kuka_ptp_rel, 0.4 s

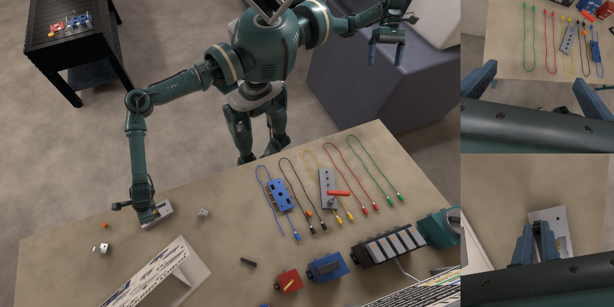R joints 63 99 -92 74 -99 58 76, 254 -755 72, -2 -34 -94, -100 6 0, 12. L joints -12 60 53 133 -80 91 10, 343 339 321, 58 -45 -68, -42 -88 23, 110. Torso joints 486. Base. Camera 700 -551 1025, -45 22 -87, 55 83 -7

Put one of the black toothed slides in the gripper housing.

R: PTP_REL {A1 -0.63, A2 -0.79, A3 -0.90, A4 -0.64, A5 0.80, A6 -1.58, A7 0.31}
R: GRIP(0.2)
L: PTP_REL {A1 0.00, A2 0.04, A3 -0.06, A4 -0.02, A5 -0.02, A6 -0.04, A7 0.01}
